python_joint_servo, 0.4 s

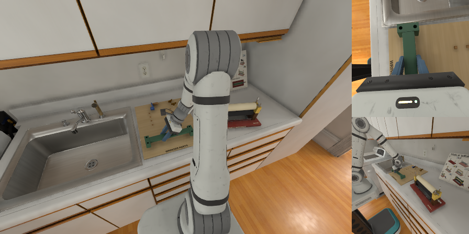R joints 17 22 127 46 50 40, 456 6 55, 3 56 -82, 100 -6 -1, 32. Torso joints 540. Base. Camera 0 119 649, 67 -27 -69, -38 -93 0
arm.servo_j([0.299, 0.390, 2.221, 0.797, 0.874, 0.703])
arm.gripper.move(0.032)
torso.move(0.540)
base.move(0.000, 0.000, 0.000)

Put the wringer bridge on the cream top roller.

arm.servo_j([0.513, 0.311, 2.138, 0.648, 1.041, 0.765])
arm.gripper.move(0.000)
